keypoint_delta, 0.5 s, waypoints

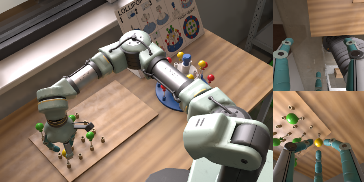R -232 1011 665, 0 100 0, -50 0 -86, 34, tips 0 -25 146, 22 13 146, -21 13 146. L -259 784 260, 0 100 0, 31 0 95, 142, tips 0 82 147, 71 -41 147, -71 -41 147. Base. Camera 1887, 0 74 67, 100 0 0

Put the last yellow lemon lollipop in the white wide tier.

R499521500496499492506499510t500506500i497498500m504498500 L500500501 B500500500
